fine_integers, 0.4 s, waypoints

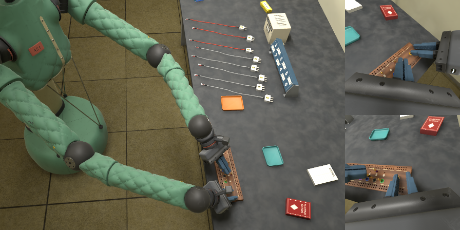R 1170 -171 831, 45 62 -64, 81 -59 0, 20. L 1113 -105 869, 72 -23 -65, -31 -95 -1, 2. Camera 1191 -701 2075, -27 49 -83, 88 48 1
116992,-17099,83121,-22626,-11573,-10637,1968,111290,-10507,86887,27104,-4355,12477,182

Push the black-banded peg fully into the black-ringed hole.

117026,-17063,82409,-22592,-11538,-10647,1968,111016,-10560,86142,27122,-4312,12353,0
